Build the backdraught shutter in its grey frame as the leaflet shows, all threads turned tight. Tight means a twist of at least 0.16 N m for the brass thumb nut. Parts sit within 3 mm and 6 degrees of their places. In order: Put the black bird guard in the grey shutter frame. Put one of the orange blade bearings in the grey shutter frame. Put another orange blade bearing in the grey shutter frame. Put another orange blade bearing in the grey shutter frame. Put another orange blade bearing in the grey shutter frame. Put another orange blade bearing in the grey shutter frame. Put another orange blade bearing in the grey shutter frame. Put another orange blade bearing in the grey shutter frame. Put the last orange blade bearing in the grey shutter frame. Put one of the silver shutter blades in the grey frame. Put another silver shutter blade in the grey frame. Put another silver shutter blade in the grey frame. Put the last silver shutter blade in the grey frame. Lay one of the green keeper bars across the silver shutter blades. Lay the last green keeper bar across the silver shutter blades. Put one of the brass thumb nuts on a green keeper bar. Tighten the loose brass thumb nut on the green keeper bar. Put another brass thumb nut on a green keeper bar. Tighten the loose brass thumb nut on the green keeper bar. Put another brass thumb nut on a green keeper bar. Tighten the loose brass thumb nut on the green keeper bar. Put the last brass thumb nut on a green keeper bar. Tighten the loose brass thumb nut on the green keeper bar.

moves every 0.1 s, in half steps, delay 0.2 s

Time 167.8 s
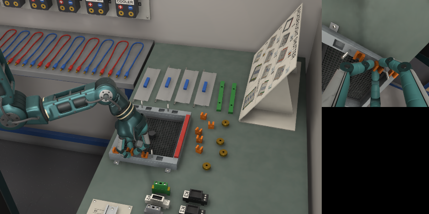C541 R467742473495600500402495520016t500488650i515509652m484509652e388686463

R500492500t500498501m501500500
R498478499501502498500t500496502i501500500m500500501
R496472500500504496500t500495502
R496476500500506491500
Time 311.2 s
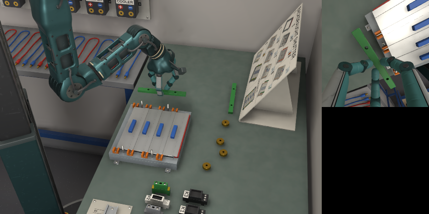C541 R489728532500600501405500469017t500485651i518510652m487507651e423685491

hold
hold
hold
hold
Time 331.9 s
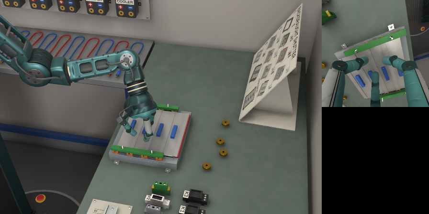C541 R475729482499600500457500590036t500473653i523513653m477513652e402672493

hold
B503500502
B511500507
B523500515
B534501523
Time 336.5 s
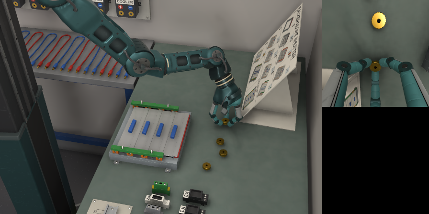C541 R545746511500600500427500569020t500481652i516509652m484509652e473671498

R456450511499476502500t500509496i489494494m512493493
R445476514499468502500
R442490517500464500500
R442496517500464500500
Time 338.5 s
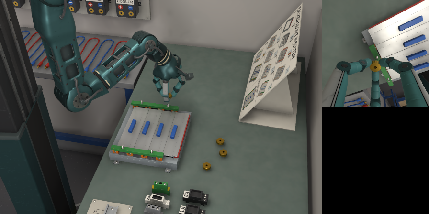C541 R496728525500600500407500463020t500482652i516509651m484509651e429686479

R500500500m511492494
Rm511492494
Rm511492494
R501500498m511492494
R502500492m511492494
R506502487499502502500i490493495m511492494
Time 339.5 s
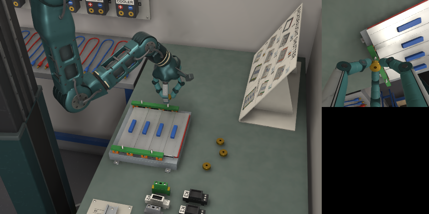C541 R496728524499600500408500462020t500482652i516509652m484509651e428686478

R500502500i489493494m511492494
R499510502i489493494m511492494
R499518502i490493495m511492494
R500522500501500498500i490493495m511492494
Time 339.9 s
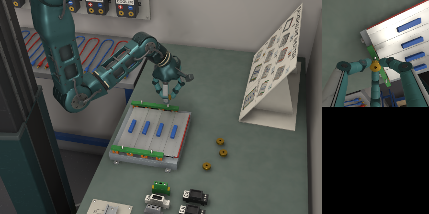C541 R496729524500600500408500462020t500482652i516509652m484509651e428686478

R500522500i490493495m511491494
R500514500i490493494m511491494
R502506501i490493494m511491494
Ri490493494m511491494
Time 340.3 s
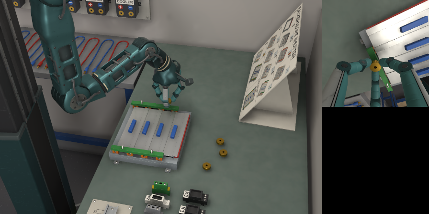C541 R496733524500600500408500462020t500482652i516509652m484509651e427686478

R501500498i490493495m511491494
R499500497i490493495m511491494
R498500499i490493495m511491494
R497500501i490493495m511491494
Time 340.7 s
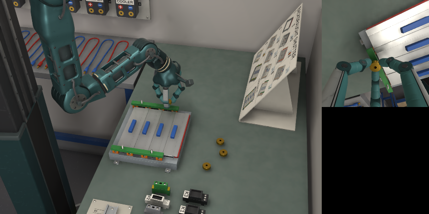C541 R496734524500600500408500462020t500482652i516509651m484509652e427686478

R497502503i490493495m511491494
R499502504i490493495m511491494
R501502503i490493495m511491494
R502508501i490492495m510491494
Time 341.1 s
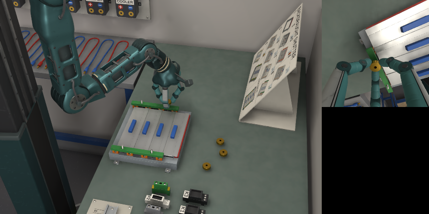C541 R496734524501600500408501462020t500482652i516509652m484509651e427685477

R500512500t500506498i494495497m507494496
R498508499i494495497m507493496
R500504500i493494497m507493496
Rt500507496i491493495m508492495
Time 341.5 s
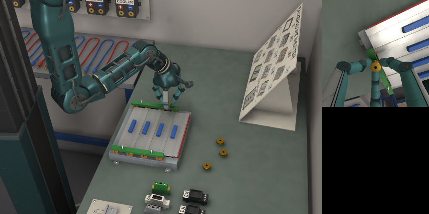C541 R496735524501600500408501462021t500481652i516509652m484509651e427685478

Rt500508496i490492494m510492494
Rt500507497i492494496m508493496
Rt500502500i497498499m503498499
Rt500499500i501500500m499500500
Rt500498500i501501500m499501500
Rt500498500i502501500m498501500
Rt500498500i502501500m498501500
Rt500494500i505503500m495503500
Rt500492500i507504500m493504500
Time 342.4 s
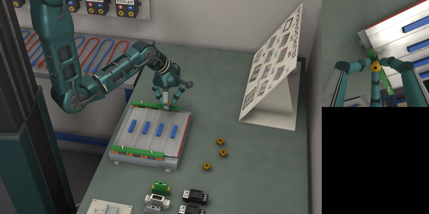C541 R496736524500600500408500462024t500479652i518510652m483510652e427686477

Rt500493501m494504501
Ri504502501
R496498499m498501501
R483492494t500499500
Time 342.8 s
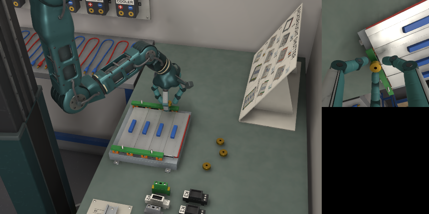C541 R496736524500600500408500462038t500472652i524514652m477513652e427686477

R473488487m499501500
R478492478
R490498472
R488500471t500506499
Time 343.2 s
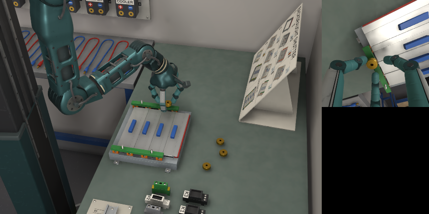C541 R493734523501600501408501462043t500469653i526515653m475514653e424685475

R481500475t500509498
R473500485t500510498
R469502498t500512497
R469502513t500511497
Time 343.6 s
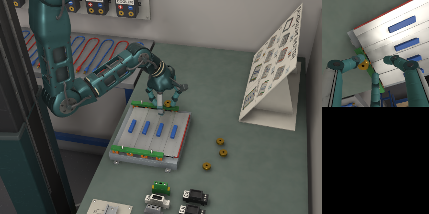C541 R491734517501600500408501462047t500463654i526515653m474515652e420685473

R474500527t500508497
R485500533t500502499
R496502532t500496501
R508502526t500494502
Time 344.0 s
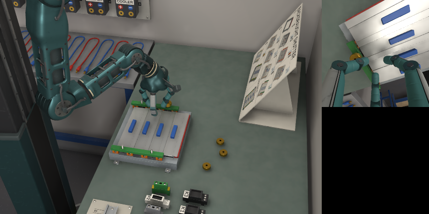C541 R485734519501600500407501462039t500476651i526515653m474515652e418684470

R515500518
R522498509
R527500500t500495502
R528500490t500494502
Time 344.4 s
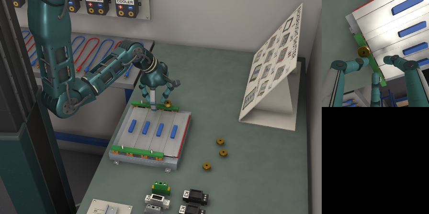C541 R486734524500600500408500462040t500474651i526515653m474515652e422685472

R526500477
R518502464t500496501
R505502458
R491502463t500503499
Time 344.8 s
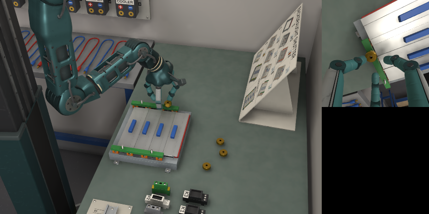C541 R491734524500600501408501461045t500467654i526515653m474515652e424685475

R481502473t500506498
R475502488t500507498
R471502499t500509498
R469500511t500510497
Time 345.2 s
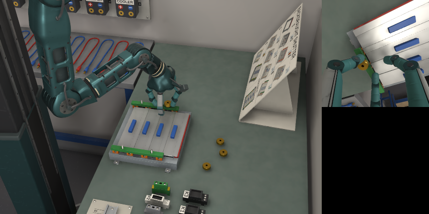C541 R491734517501600501408501462048t500463654i526515653m474515652e420685473

R471500524t500509498
R479500539t500507498
R492500539
R505500529t500498501
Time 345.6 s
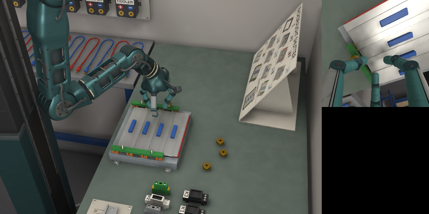C541 R486734517500600500407501463041t500474651i526515653m474515652e418684470

R515500519t500496501
R523500507t500496501
R526500498
R525500489t500496501
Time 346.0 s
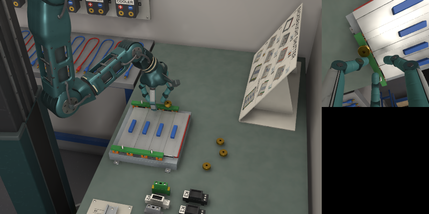C541 R486734525500600500408500462041t500474652i526515653m474515652e422685472

R524500476t500494502
R521502463t500494502
R510504455
R494502460t500503499
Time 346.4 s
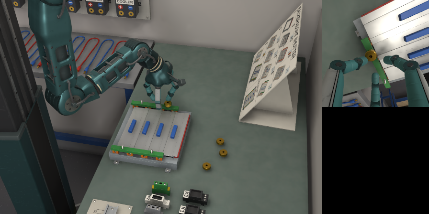C541 R490734525501600501408501461044t500469653i526515653m474515652e424685475

R480500472t500505499
R472500489t500506499
R470502501t500507498
R472502514t500508498
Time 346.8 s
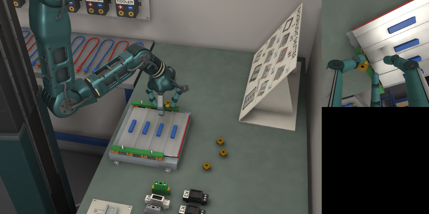C541 R491734517500600501408501462047t500464654i526515653m474515652e420685473

R475500526t500507498
R482498536
R493500535
R505502529t500498501
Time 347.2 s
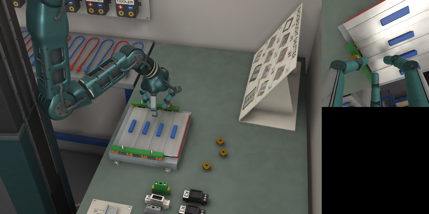C541 R486735518500600500407500463040t500474651i526515653m474515652e418684470

R512500521t500497501
R510498509t500496501
hold
Rt500496501
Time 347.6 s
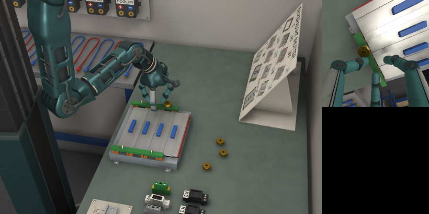C541 R486735525500600500408500462041t500474652i526515653m474515652e422685472

R502500501t500495501
R504500499
R513500498t500496501
R522500497
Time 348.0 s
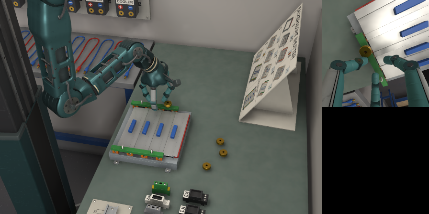C541 R486734525500600500408500462042t500472652i526515653m474515652e422685473

R526502490t500497501
R526502477
R517502468
R505502464
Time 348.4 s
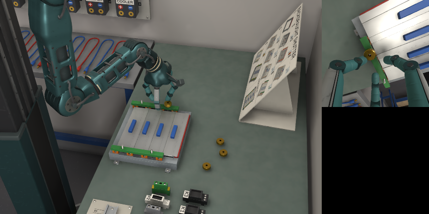C541 R489734525500600501408501461044t500469653i526515653m474515652e424685474

R492502466t500504499
R481500473t500506499
R473500485t500508498
R470502497t500509498
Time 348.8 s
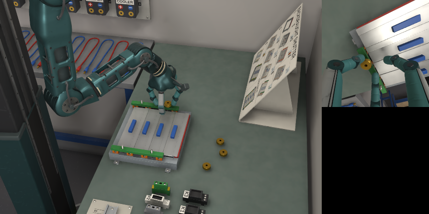C541 R492735519501600501408501462047t500464654i526515653m474515652e422685474

R469502511t500511498
R471500524t500509498
R478500537
R492500537
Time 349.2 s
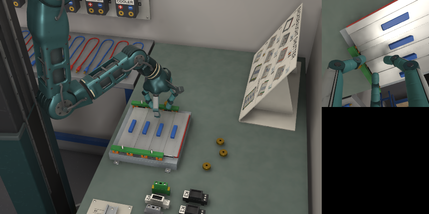C541 R488735516501600499407501463044t500469653i526515653m474515652e418684471

R505502531t500497501
R514500521t500496501
R520500509t500496501
R523500499t500496501
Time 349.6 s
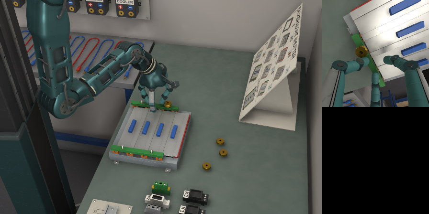C541 R485735524501600500408501462040t500475652i526515653m474515652e421685471

R525500489t500495501
R526500479
R522502465t500494501
R512502458
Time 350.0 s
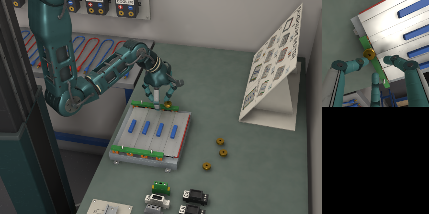C541 R489735526500600501408500461041t500474652i526515653m474515652e424685474

R496502461t500503499
R482500471t500505499
R473500487t500506499
R471500499t500507499
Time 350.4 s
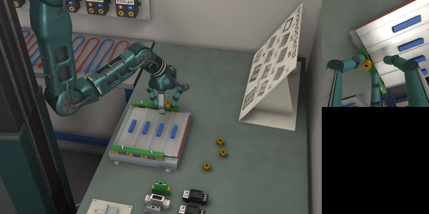C541 R492735519500600501408501462047t500465653i526515653m474515652e422685474

R471502512t500508498
R474500523t500507498
R480500536t500504499
R492500537
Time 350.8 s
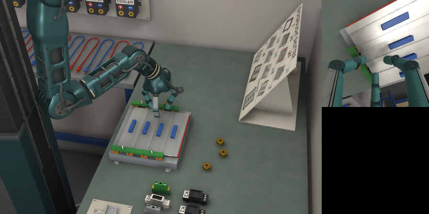C541 R487735516501600499407501463043t500470653i526515653m474515652e418684471

R502500532t500498501
R514500523t500497501
R522500511t500496501
R525500502
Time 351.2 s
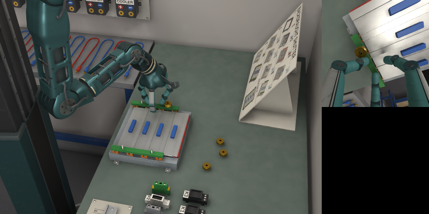C541 R485735523501600500408501462040t500474651i526515653m474515652e421685471

R526500490t500494502
R524500478
R517502466t500496501
R510500461t500501500
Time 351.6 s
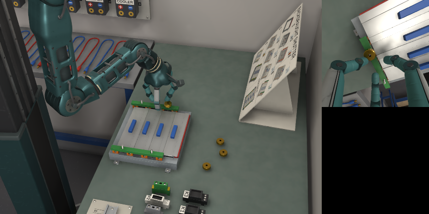C541 R489735525500600501408501461042t500471652i526515653m474515652e424685475

R507488471t500504499
R507478490t500506499
R513484517t500505498
R519498533t500502499
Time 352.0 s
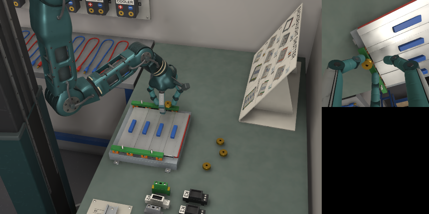C541 R493734519500600501408500462046t500466654i526515653m474515652e423685475

R515518526
R506530508
R501522498
hold
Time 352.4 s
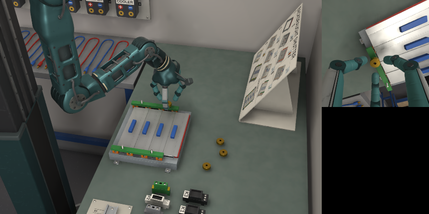C541 R496733524500600500408500462043t500471652i526515653m474515652e427686478

hold
hold
R485494495
R470490488499500502500
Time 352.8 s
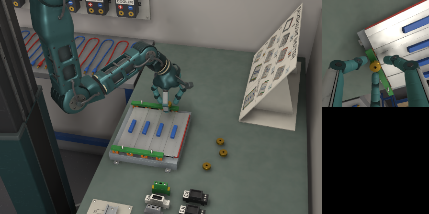C541 R496736524500600500408500462043t500471652i526515653m474515652e427685477

R477492480
R490498474
R490500472t500506499
R483502475t500508498
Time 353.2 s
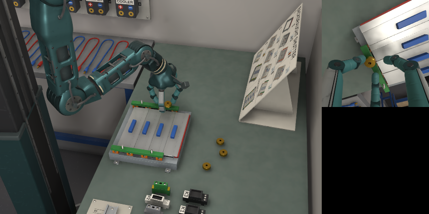C541 R492735522500600500408500462046t500465653i526515653m474515652e424685475

R476502484t500510498
R471502493t500511498
R468502507t500512497
R472500521
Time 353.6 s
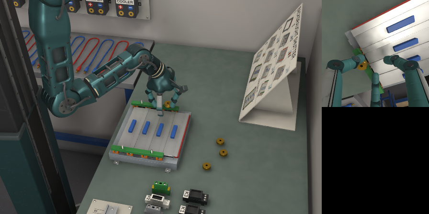C541 R490735517500600500407500462047t500464654i526515653m474515652e420685473

R481500532
R490500530t500497501
R500500525t500495502
R510500522
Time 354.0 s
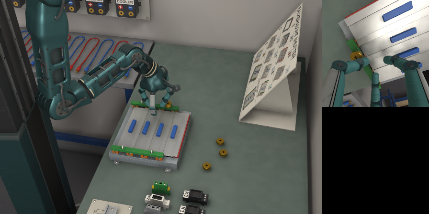C541 R485735520500600500407500462039t500476651i526515653m474515652e419684470

R516500516t500496501
R522500509
R525500500t500495501
R530500491t500492502
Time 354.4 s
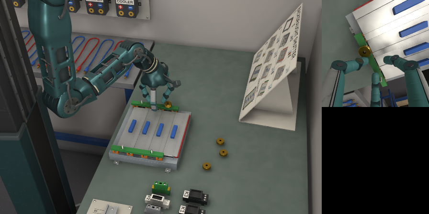C541 R486735525499600500408500462040t500474652i526515653m474515652e422685473

R532500479t500489503
R535496469t500485504
R536484466t500482505
R542474469496504494500t500479505
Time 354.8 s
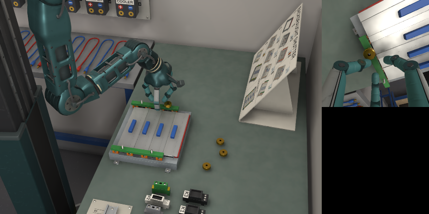C541 R488735526498600501408499461036t500481649i526515653m474515652e424685475

R545482479t500477506
R545494485t500480504
R518518504t500503500
R499528510t500510498
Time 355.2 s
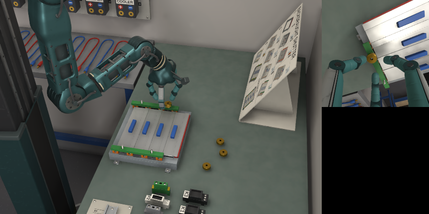C541 R494732523500600500408500461047t500464654i526515653m474515652e426685477

R491520510t500511498
R494508504
hold
Rt500501500
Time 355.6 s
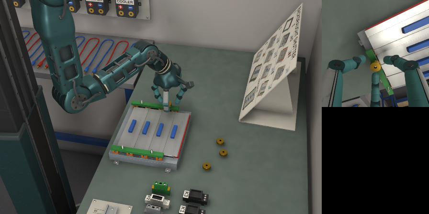C541 R496736524500600500407500462045t500468653i526515653m474515652e427686478

R503500497
hold
Rt500506500i495497500m505497500
Rt500511500i490494500m510494500
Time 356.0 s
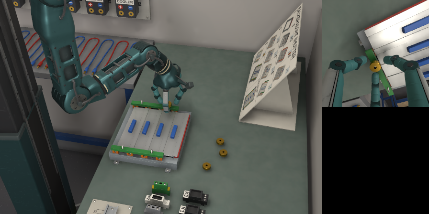C541 R496736524500600500407500462043t500470653i526515653m474515652e427686478

Rt500513500i489494500m510494500
Rt500512500i490494500m511494500
Rt500508496i489494494m510494495
Rt500520488i474485481m524486483
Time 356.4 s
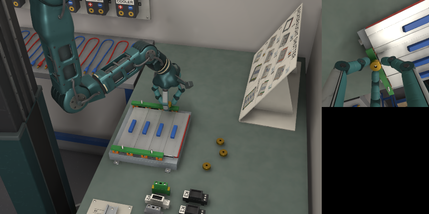C541 R496736524500600500407500462026t500479653i519511653m481511653e427686478

Rt500531478i462478465m536479467
Rt500527483i467481473m531482475
Rm529483477
Rt500529481i463479469m532482473
